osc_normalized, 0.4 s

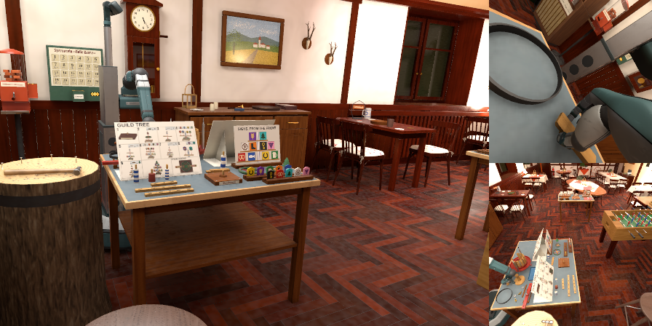R 43 -454 785, 23 6 -97, -27 96 0, 13, tips 15 27 125, 15 68 126, 7 43 74. Base. Camera -480 -2679 1311, 48 84 -25, 88 -48 5

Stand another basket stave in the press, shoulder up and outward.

[-0.003, -0.001, 0.007, 0.000, 0.000, 0.000, 1.00, 0.005, 0.010, -0.005, 0.004, -0.013, -0.004, 0.000, 0.001, -0.007, 0.000, 0.000, 0.000]
